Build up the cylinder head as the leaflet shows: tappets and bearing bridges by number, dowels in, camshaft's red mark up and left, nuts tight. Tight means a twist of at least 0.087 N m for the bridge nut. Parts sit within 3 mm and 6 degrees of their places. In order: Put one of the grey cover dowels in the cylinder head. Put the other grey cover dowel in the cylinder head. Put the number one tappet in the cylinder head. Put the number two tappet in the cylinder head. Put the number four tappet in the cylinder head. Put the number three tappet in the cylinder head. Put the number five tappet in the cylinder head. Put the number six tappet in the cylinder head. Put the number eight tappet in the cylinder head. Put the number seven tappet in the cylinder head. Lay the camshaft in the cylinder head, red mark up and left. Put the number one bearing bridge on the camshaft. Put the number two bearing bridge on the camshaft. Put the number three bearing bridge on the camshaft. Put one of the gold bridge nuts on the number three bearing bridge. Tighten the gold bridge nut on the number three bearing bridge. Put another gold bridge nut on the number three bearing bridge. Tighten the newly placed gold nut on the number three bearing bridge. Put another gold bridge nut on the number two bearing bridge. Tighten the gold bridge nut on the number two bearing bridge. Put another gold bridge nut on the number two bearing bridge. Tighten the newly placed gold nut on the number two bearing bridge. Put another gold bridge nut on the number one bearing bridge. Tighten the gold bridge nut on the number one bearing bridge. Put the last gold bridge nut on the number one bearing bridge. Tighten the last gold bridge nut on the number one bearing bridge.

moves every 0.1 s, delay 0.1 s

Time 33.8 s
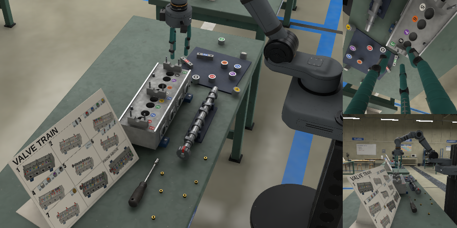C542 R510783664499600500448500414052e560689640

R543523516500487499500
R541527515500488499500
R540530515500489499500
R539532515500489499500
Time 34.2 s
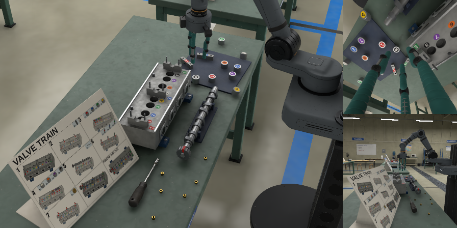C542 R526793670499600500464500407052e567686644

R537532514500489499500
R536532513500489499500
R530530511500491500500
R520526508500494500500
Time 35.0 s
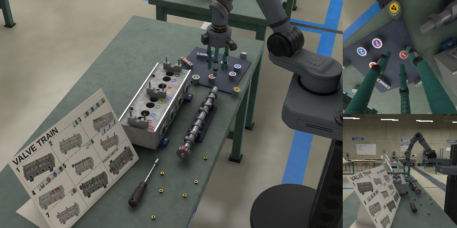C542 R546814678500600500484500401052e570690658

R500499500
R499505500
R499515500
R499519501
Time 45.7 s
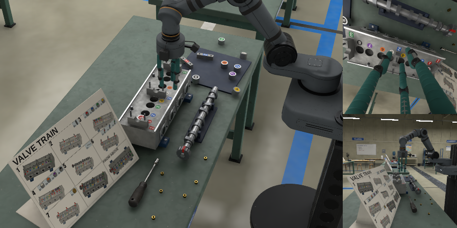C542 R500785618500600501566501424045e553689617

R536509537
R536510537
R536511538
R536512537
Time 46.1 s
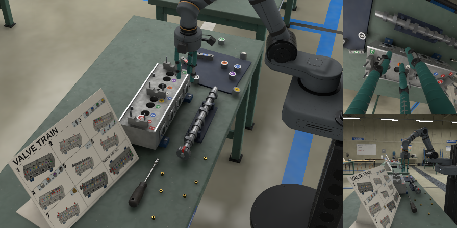C542 R518790637500600500566500425045e566683629

R535512537
R535513537
R536513537
R536513537
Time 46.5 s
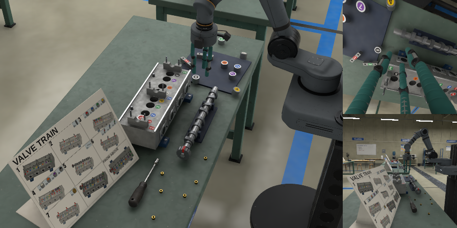C542 R533796654500600500566500425045e574682639

R535512537
R535512537
R535513536
R535513537500500500500
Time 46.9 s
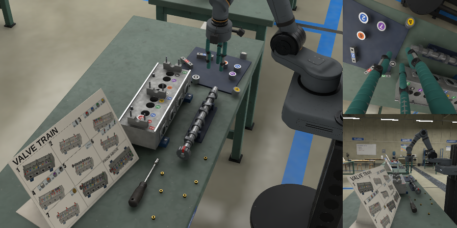C542 R547801669500600500566500425045e579682648

R535513537
R535513537
R535512536
R533512534
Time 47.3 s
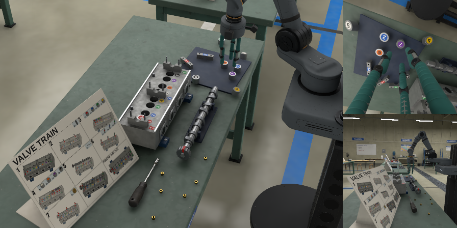C542 R562807685500600499566500425045e586684661

R526514527
R517515518
R507509508
R501502502
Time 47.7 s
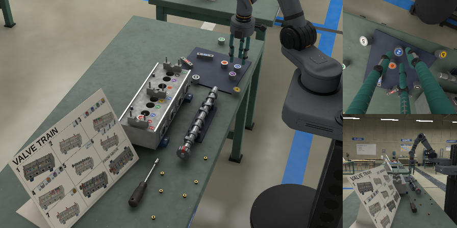C542 R572813696500600499566499425045e590688672

hold
R500500500
R500502500
R500511501
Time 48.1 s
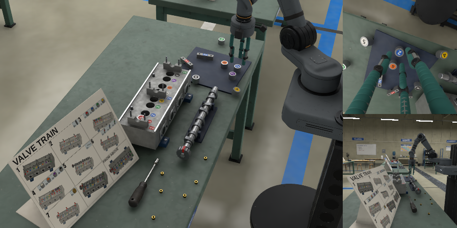C542 R572813696500600500566500425045e590688673

R500519501
R500519502
R500514501500500500500
R500507500
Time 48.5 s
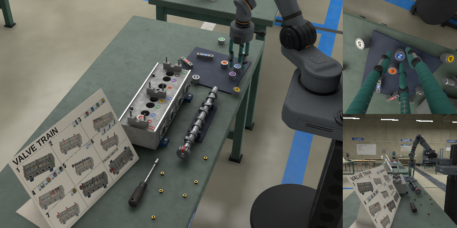C542 R572821697500600500566499425045e587693678

hold
hold
R500499500500500500479
R500500500
hold
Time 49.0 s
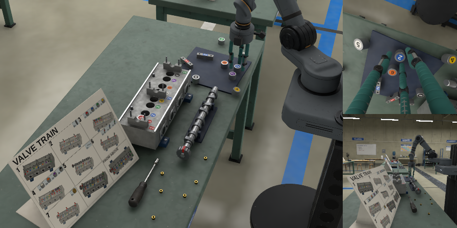C542 R572821697500600500566500425045e586693678

hold
hold
hold
hold
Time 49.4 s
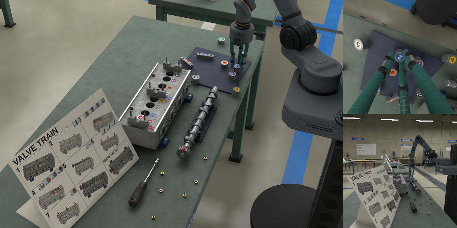C542 R572821697500600500566500425030e586694678

R500500500500500500492
hold
hold
hold
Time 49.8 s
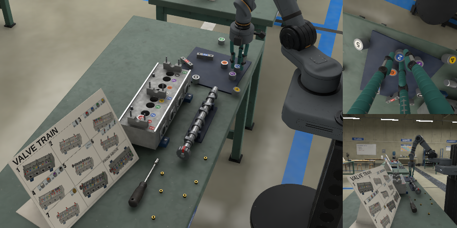C542 R572821697500600500566500425030e586694678

hold
R498483498
R493468494
R484466483
R474472473
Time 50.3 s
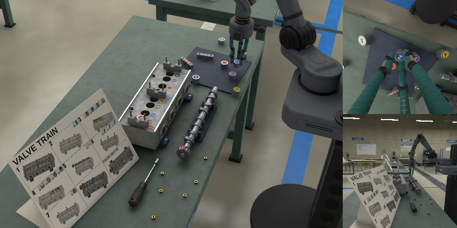C542 R568811693500600500566500425030e589687669

R468478467
R466481465
R466482465
R466483465
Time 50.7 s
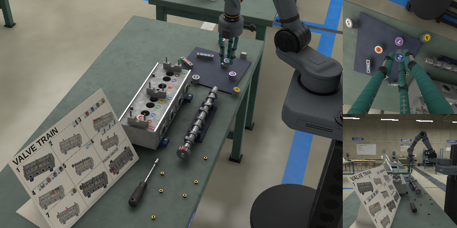C542 R554802678500600500565500424030e584683655

R465484465
R465483465
R466483465
R466483466
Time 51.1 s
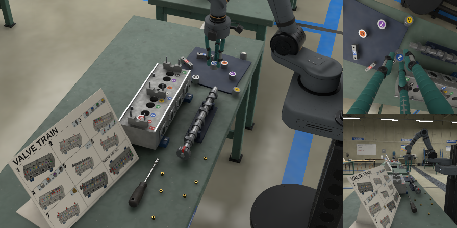C542 R539794662501600500566500425030e579681643

R466483466
R466484466
R467484465
R466483465
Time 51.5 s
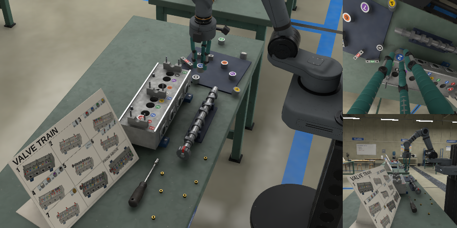C542 R524787647501600500566500424030e573682634

R466484465
R466485465500500500500
R465486465
R465488465
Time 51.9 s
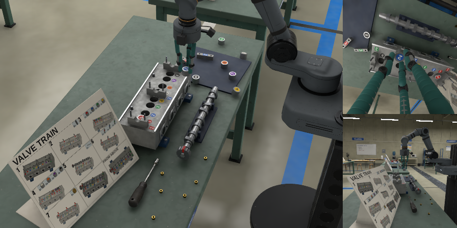C542 R511780633501600500566499424030e566683627

R464491464
R464494464
R464498464
R464504464
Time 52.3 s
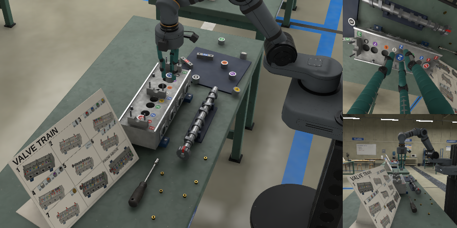C542 R494777614502600500565499424030e551691615

R465511466
R467518467
R470524470
R475527475
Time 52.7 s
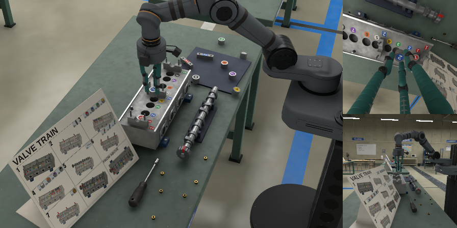C542 R480784599502600501565499424030e537704605

R484527485
R492524494
R497514500
hold
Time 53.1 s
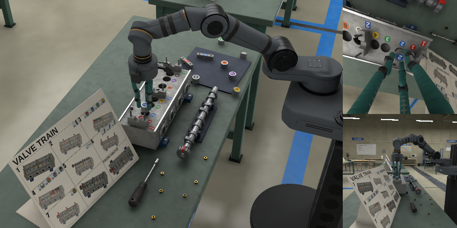C542 R476794594501600501565499424030e533710602

hold
hold
R500506499
R500511500500500501500
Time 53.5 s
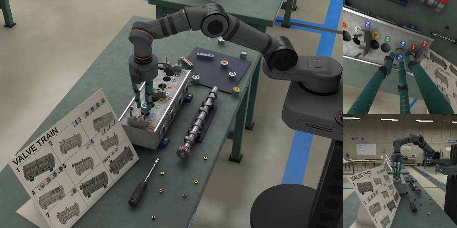C542 R476795595501600500565500424030e533710602

R500511500
R500509500
R501510500
R500510500
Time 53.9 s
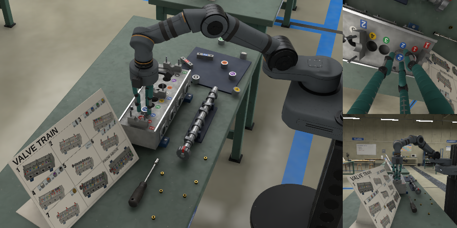C542 R476799595500600500565500424030e532711603

R500506500
hold
hold
R500501500500500500510
R500501500500500500505
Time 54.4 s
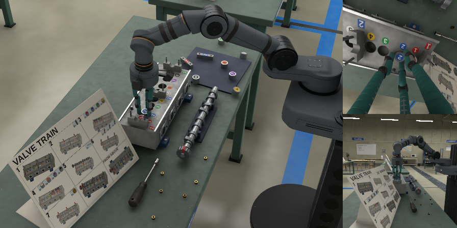C542 R476801595500600500565500424030e532711603

hold
hold
R505493503
R512481508500500501500
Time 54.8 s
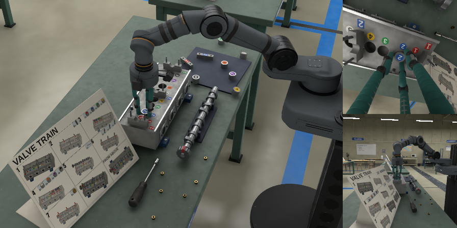C542 R476801595500600500566500424035e533710603

R523475514501499502516
R535477521502498502500
R541484525502498503500
R543493527503498503500
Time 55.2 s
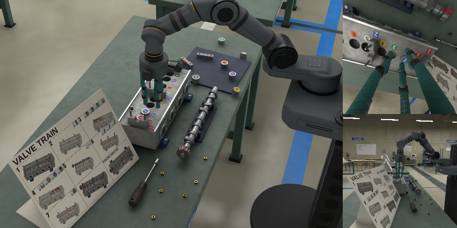C542 R487792602496600502567504426048e547694610

R545500527503498502500
R545504526502497502500
R544508527502497502500
R544511527503498502500
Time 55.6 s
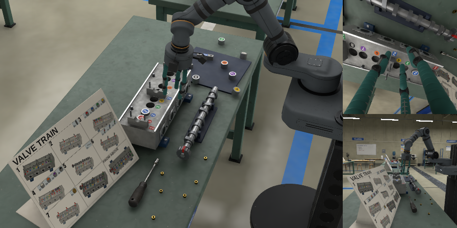C542 R507792615489599505569511429052e564684617

R544512526503498502500
R544513526503498501500
R543513526503498501500e525494516
R543514526503498502500e524496518
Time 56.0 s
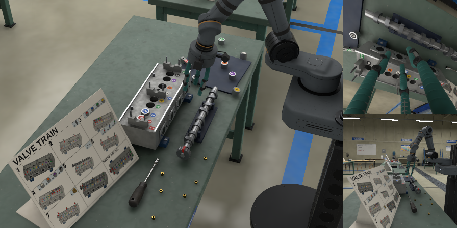C542 R526798627485598509571517432052e576680624

R538512524502498502500e522498520
R530509517501499501500e519502521
R524509514501500501500e516504518
R522509513501499501500e515505515
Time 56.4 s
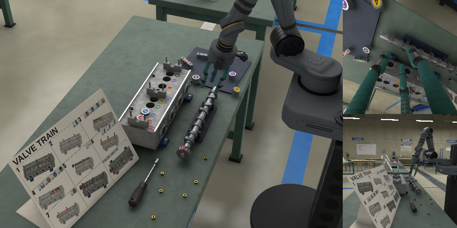C542 R541802637481597512572522434052e586680633

R526510514501499501500e517505514
R531511518501499502500e524506515
R535512521502498502500
R537512521502498502500
